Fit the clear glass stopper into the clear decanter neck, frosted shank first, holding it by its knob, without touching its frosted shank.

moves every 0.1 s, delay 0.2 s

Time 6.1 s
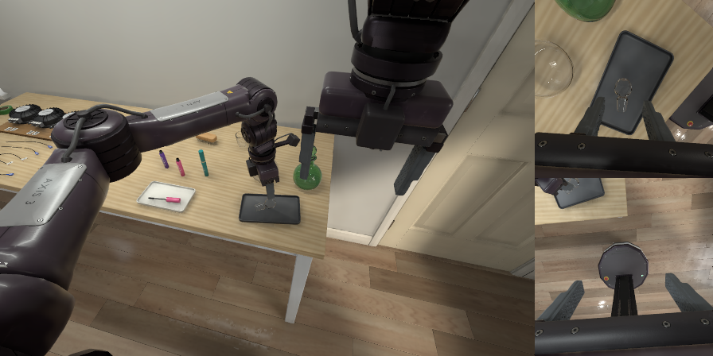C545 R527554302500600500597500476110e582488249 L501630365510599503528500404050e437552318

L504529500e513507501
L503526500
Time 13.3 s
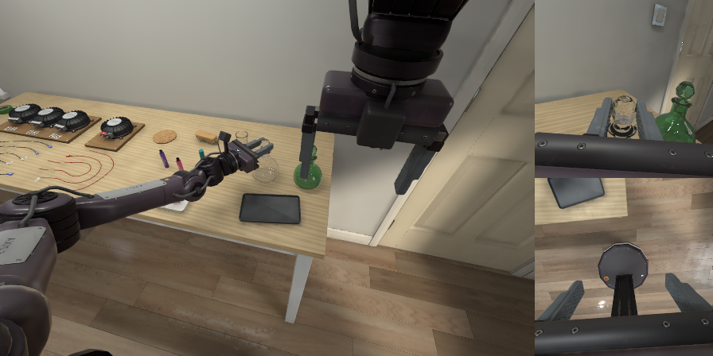C545 R527553302500600500597500476110e582488249 L501614404574504567567500426031e408579301

L501510498
L501513498
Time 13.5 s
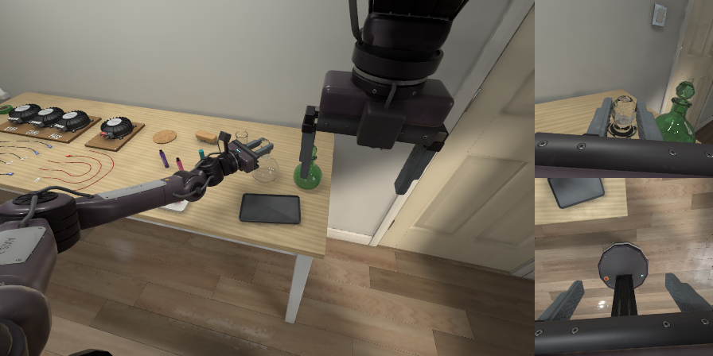C545 R527553302500600500597500476110e582488249 L501614404574504567567500426031e408579301

hold
L501514498
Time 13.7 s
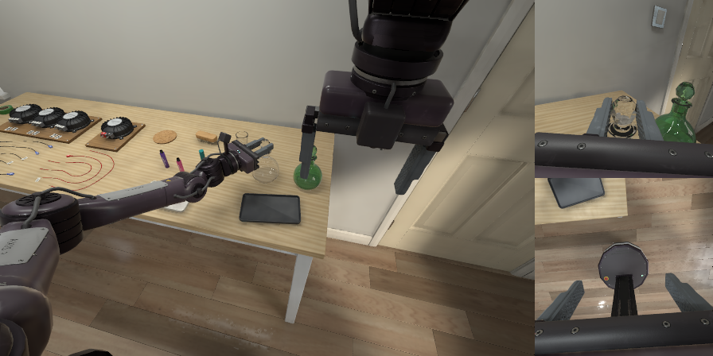C545 R527553302500600500597500476110e582488250 L501614405574502567567500426031e409580302

hold
L501513498
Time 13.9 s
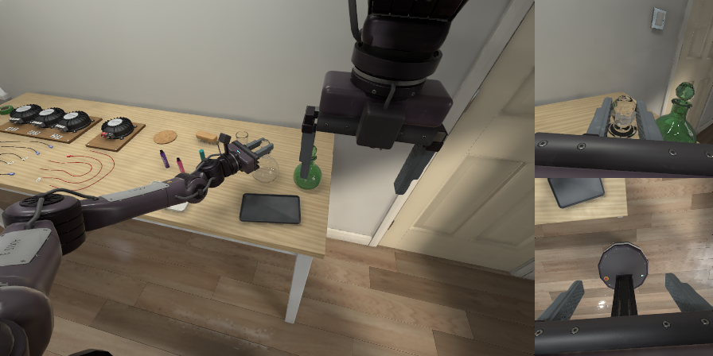C545 R527553302500600500597500476110e582488250 L501614405574502567567500426031e409580302

L501509498
L501504498
